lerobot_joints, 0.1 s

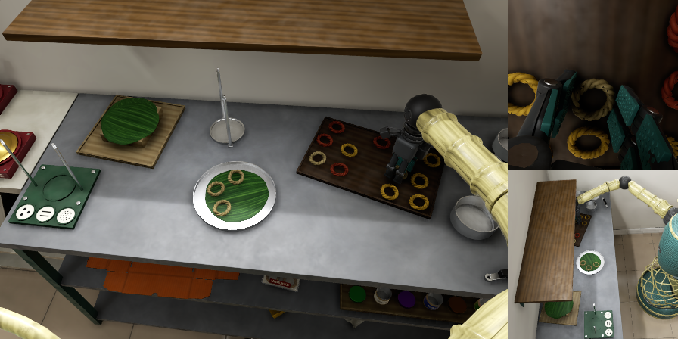R joints 102 52 66 73 -78 -79 -34, 874 -489 27, 1 0 -100, 80 -60 0, 49. Torso joints 517. Base. Camera 106 -189 958, 61 10 -78, 12 -99 -4
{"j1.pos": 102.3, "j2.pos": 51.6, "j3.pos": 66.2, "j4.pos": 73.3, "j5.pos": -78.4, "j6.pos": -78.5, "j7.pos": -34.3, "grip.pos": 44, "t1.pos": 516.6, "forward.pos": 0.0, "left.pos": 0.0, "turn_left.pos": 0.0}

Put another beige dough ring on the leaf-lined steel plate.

{"j1.pos": 102.3, "j2.pos": 51.7, "j3.pos": 66.2, "j4.pos": 73.4, "j5.pos": -78.4, "j6.pos": -78.6, "j7.pos": -34.3, "grip.pos": 40, "t1.pos": 516.6, "forward.pos": 0.0, "left.pos": 0.0, "turn_left.pos": 0.0}
